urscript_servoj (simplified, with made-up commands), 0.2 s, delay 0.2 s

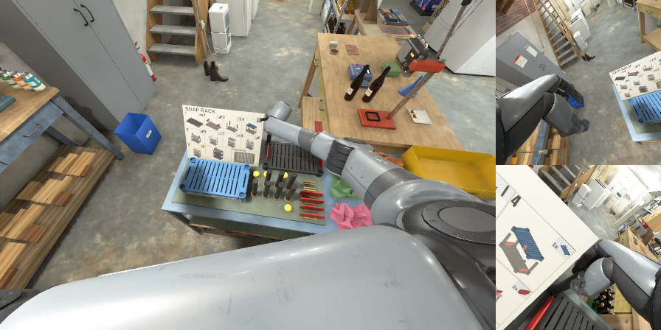R joints 48 28 -62 46 30 -38 55, 735 -236 182, 1 -1 -100, 99 -14 1, 13, tips 16 31 123, 25 58 125, 6 64 124, -13 42 57. L joints 24 74 25 123 79 -108 31, 463 388 700, 0 0 -100, -100 0 0, 20, tips 17 -21 123, 26 -71 125, 6 -44 75, -13 -40 67. Torso joints 916. Base. Head -10 59. Camera 114 -11 855, 51 -9 -86, -17 -99 0
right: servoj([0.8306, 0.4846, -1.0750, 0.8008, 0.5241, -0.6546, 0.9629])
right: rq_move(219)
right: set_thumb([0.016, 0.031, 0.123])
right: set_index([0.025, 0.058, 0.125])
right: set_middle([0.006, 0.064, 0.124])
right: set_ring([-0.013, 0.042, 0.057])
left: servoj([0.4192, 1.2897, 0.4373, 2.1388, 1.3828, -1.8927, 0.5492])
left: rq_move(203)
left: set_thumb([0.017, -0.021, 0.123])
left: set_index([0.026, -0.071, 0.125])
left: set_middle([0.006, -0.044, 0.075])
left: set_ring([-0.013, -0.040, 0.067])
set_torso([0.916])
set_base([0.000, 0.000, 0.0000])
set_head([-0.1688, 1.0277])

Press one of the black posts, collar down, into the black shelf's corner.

right: servoj([0.8184, 0.5112, -1.0639, 0.8558, 0.5164, -0.6804, 0.9696])
right: rq_move(255)
right: set_thumb([0.022, 0.065, 0.108])
right: set_index([0.024, 0.041, 0.118])
right: set_middle([0.006, 0.047, 0.116])
right: set_ring([-0.013, 0.041, 0.058])
left: servoj([0.4206, 1.2909, 0.4393, 2.1386, 1.3851, -1.8951, 0.5494])
left: rq_move(202)
set_base([0.000, 0.000, 0.0004])
set_head([-0.1660, 1.0262])
